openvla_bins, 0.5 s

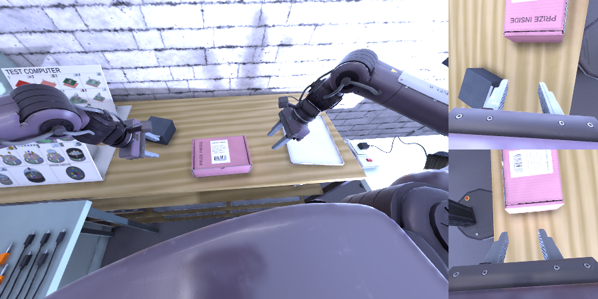R 182 -35 553, -42 54 73, -10 -83 55, 50. L -248 -8 533, 22 21 95, 9 97 -24, 50. Base. Head -18 56. Camera 610, 0 -56 -83

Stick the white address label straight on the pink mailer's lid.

131 127 128 128 128 128 117 128 128 128 128 128 128 116 128 128 128 128 128
